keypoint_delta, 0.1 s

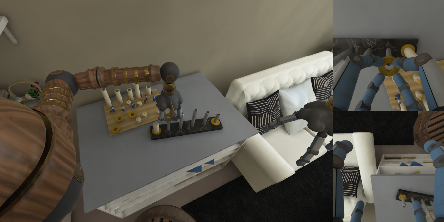R 519 528 303, 1 100 1, -93 1 38, 195, tips 0 -110 179, 109 0 179, 0 109 179, -109 0 179. L 11 649 506, 0 100 0, -57 0 -82, 35, tips 0 27 177, 28 0 177, 0 -27 176, -29 1 177. Base. Head 22 50. Camera 806, 0 77 64, 100 0 0

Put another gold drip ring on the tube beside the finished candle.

R500500500r500500500 L500502500509500512492500487t500495498i488499494m500509495r512500495 B500500500
